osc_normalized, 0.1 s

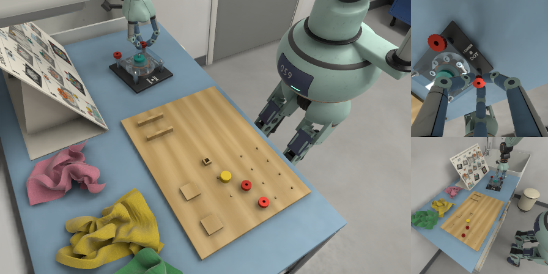R 445 -307 65, 0 0 -100, -87 -49 0, 17, tips 0 -17 146, 13 7 146, -13 11 146. Base. Camera 739 479 606, -38 -52 -77, -85 53 6

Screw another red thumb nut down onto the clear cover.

[0.000, 0.000, 0.000, 0.000, 0.000, 0.000, 0.96, -0.003, -0.042, 0.019, 0.055, 0.013, 0.028, -0.039, 0.061, 0.035, 0.000, 0.000, 0.000]
